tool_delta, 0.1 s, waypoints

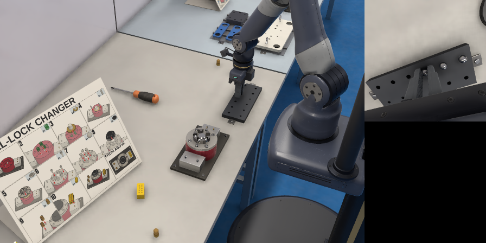R 213 1040 1339, 0 100 0, 49 0 87, 12. Base. Camera 1069, 0 66 75, 100 0 0

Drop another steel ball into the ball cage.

R501477461500500501497 B500500500
